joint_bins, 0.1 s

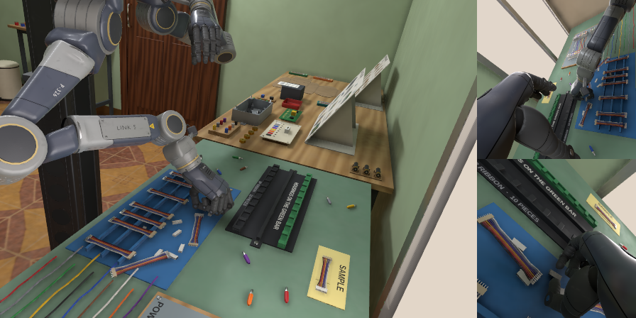R joints 90 54 -133 123 2 -65 69, 361 -214 4, 1 0 -100, 99 -11 1, 7, tips 17 31 106, 18 62 108, 6 43 74, -10 40 66, -21 39 59. L joints 46 74 -44 142 96 -83 22, 252 39 319, 9 -24 -97, -33 91 -26, 96, tips 15 12 123, 21 -106 124, 4 -106 125, -13 -107 122, -28 -104 102. Torso joints 581. Base. Camera 437 -889 490, -4 90 -44, 99 10 12

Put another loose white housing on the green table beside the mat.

129 128 127 128 127 129 129 18 128 128 128 128 128 128 128 128 128 128 128 128 128 128 128 128 128 128 128 128 128 128 255 128 128 128 128 128 128 128 128 128 128 128 128 128 128 128 128 128 128 128
